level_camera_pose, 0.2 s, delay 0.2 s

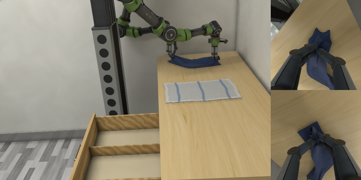R 488 756 1996, -1 100 -1, -32 -1 -95, 0, tips 0 -6 145, 12 9 146, -12 9 146. L 202 756 2124, -1 100 0, 76 1 65, 0, tips 0 8 145, 12 -4 146, -12 -4 147. Base. Camera 1597, -4 43 90, 99 10 0
R622689749499600499468499405000t500500500i500500500m500500500 L551689781499600500576501565000t500500500i500500500m500500500 B500500500

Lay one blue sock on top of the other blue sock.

R623697754500600504469504405000t500516491i500487494m500488495 L555692784502600500575499566000t500483492i500513494m500513494
